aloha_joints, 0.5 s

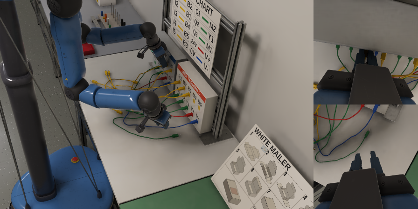R joints 48 -5 112 31 -102 -75, 387 -393 158, 42 28 -86, 56 -83 0, 26. L joints -28 15 91 -11 -84 27, 564 8 157, 41 0 -91, 0 -100 0, 11. Torso joints 789. Base. Camera -97 -1372 1182, 32 69 -65, 92 -38 5
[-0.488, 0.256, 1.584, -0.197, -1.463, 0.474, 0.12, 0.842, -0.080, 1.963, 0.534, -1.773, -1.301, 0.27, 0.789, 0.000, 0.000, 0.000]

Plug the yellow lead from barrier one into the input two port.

[-0.489, 0.253, 1.594, -0.196, -1.469, 0.470, 0.28, 0.842, -0.080, 1.962, 0.534, -1.773, -1.301, 0.27, 0.789, 0.000, 0.000, 0.000]
